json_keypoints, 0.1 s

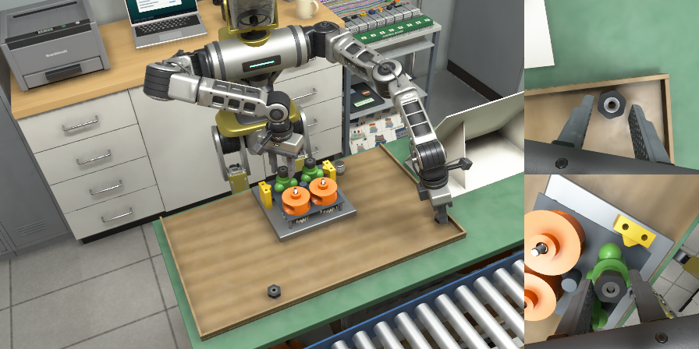R 423 -40 134, 0 0 -100, -67 -74 0, 40. L 633 324 42, 6 23 -97, 97 -23 0, 41. Base. Camera 1457 -288 1065, -74 14 -66, 26 96 -9
{"right": {"points": [423.2, -39.3, 253.8, 443.3, -17.6, 133.8, 403.1, -61.8, 133.9]}, "left": {"points": [626.3, 295.5, 158.3, 662.5, 316.7, 41.9, 603.5, 330.5, 41.8]}, "base": [0.0, 0.0, 0.000]}

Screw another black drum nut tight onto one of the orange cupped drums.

{"right": {"points": [423.3, -39.0, 253.7, 430.5, -10.6, 133.6, 415.8, -68.4, 133.8]}, "left": {"points": [626.6, 296.0, 150.6, 663.0, 317.3, 34.2, 603.9, 331.1, 34.1]}}
